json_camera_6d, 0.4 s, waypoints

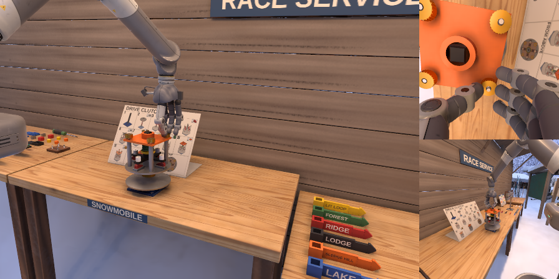R -166 -38 1071, -4 96 27, 31 -24 92, 16, tips 0 -21 176, 30 18 178, 0 19 179, -30 18 178. Base. Camera 496, 5 -96 -27
{"arm": {"position": [-0.166, -0.038, 1.071], "rotation": [-0.948, -0.122, 0.293, 0.314, -0.241, 0.918], "gripper": 0.016, "thumb": [0.000, -0.021, 0.176], "index": [0.030, 0.018, 0.178], "middle": [0.000, 0.019, 0.179], "ring": [-0.030, 0.018, 0.178]}, "base": [0.000, 0.000, 0.000]}

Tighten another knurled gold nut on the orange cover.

{"arm": {"position": [-0.167, -0.032, 1.072], "rotation": [-0.307, -0.265, 0.914, 0.951, -0.039, 0.308], "gripper": 0.013, "thumb": [0.000, -0.020, 0.176], "index": [0.030, 0.018, 0.178], "middle": [0.000, 0.016, 0.178], "ring": [-0.030, 0.018, 0.178]}, "base": [0.000, 0.000, 0.000]}
